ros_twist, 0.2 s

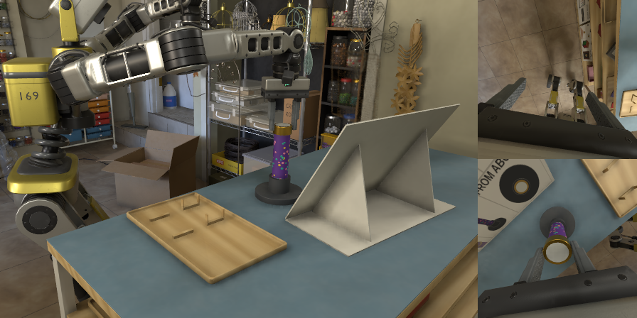R 540 -302 198, 0 1 -100, -99 14 0, 48. L 403 169 313, 0 0 -100, 0 -100 0, 110. Base. Camera 119 -1213 441, 30 90 -32, 95 -31 2

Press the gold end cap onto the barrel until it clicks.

right_twist: {linear: {x: 0.001, y: -0.001, z: 0.023}, angular: {x: 0.00, y: 0.00, z: 0.00}}
right_gripper: {position: 0.038}
left_twist: {linear: {x: 0.000, y: 0.000, z: 0.000}, angular: {x: 0.00, y: 0.00, z: 0.00}}
left_gripper: {position: 0.110}
cmd_vel: {linear: {x: 0.000, y: 0.000}, angular: {z: 0.00}}
